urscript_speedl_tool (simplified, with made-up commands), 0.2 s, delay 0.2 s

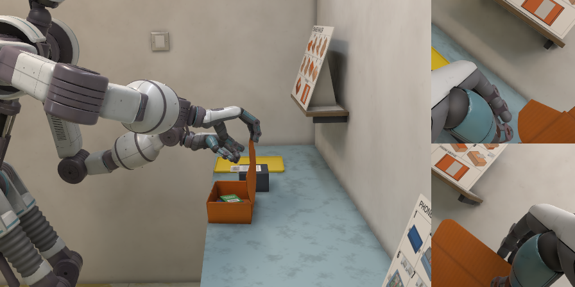R 84 374 1517, 56 82 13, 80 -58 18, 31, tips 21 33 153, 29 84 154, 6 84 154. L 47 487 1747, 59 43 -68, -76 0 -65, 3, tips 22 -46 153, 30 -70 155, 6 -70 154. Base. Camera 1388, -1 24 97, 100 3 0

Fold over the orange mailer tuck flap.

right: speedl(in_tool([0.000, 0.000, 0.000, 0.00, 0.00, 0.00]), a=5)
right: rq_move(217)
right: set_thumb([0.001, 0.007, 0.000])
right: set_index([0.000, -0.016, 0.000])
right: set_middle([0.000, -0.016, 0.000])
left: speedl(in_tool([0.000, 0.000, 0.000, 0.00, 0.00, 0.00]), a=5)
left: rq_move(247)
left: set_thumb([0.000, 0.000, 0.000])
left: set_index([0.000, 0.000, 0.000])
left: set_middle([0.000, 0.000, 0.000])
set_base([0.000, 0.000, 0.00])
